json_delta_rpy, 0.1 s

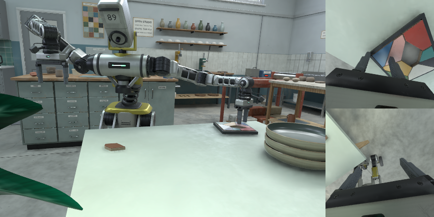R 325 -240 240, 0 0 -100, 0 -100 0, 110. L 66 676 36, 0 0 -100, 74 -67 0, 53. Base. Camera 1242 349 341, -97 -9 -21, -10 99 3

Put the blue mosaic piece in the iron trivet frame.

{"left": {"grip": 0.53}}
